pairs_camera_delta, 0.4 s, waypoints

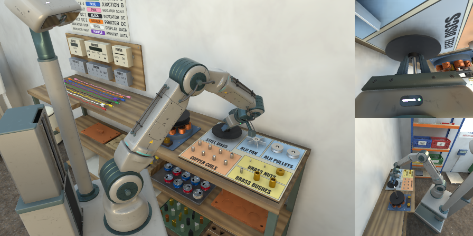R 231 44 1166, -30 41 86, -87 27 -42, 28. Base. Camera 668, -4 -87 -49

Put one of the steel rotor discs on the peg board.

position x=-1 y=+5 z=+2 rotation rx=+0.1 ry=+0.1 rz=+0.0 grip=+16 | base forward=+0 left=+0 turn_left=+0.0
